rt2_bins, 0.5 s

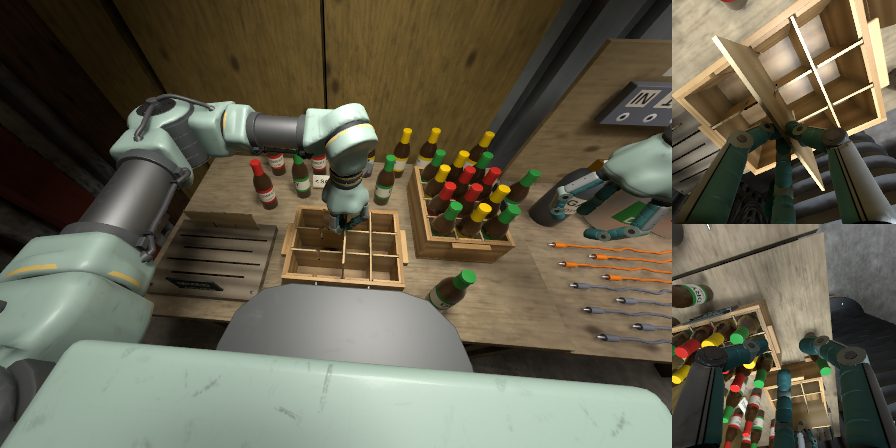R 360 -403 311, 0 0 -100, -71 71 0, 41, tips 0 -29 146, 24 14 146, -25 15 146. L 403 6 183, 0 -1 -100, -1 -100 1, 0, tips 0 10 146, 4 -4 145, -5 -4 145. Base. Camera 97 3 625, 57 4 -82, 7 -100 0

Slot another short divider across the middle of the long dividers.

0 128 128 128 128 128 128 180 128 128 128 128 128 128 128 128 128 127 128 85 128 128 128 191 128 128 128 128 128 128 128 128 128 128 128 128
